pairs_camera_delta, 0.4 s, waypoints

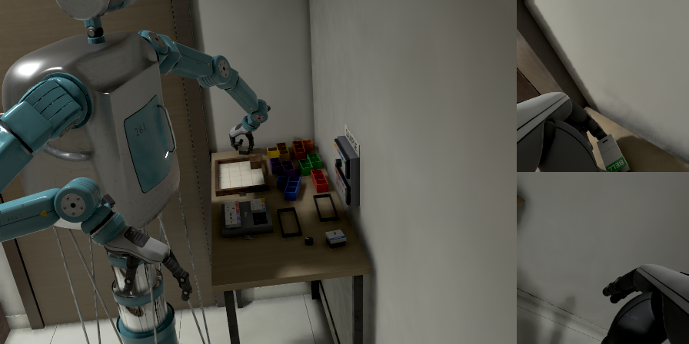R -190 218 987, 8 90 43, 97 2 -23, 96, tips 15 -12 123, 21 106 124, 4 106 125. L -60 -97 2102, 17 73 66, 94 7 -32, 27, tips 15 -17 125, 15 -74 126, 6 -44 74. Base. Camera 841, -8 -90 -43

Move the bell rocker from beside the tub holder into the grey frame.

R: position x=+0 y=+0 z=+0 | L: position x=+0 y=-16 z=-8 grip=-17 thumb thumb_x=+1 thumb_y=-20 thumb_z=-4 index index_x=+2 index_y=+19 index_z=-5 middle middle_x=+0 middle_y=+0 middle_z=-4
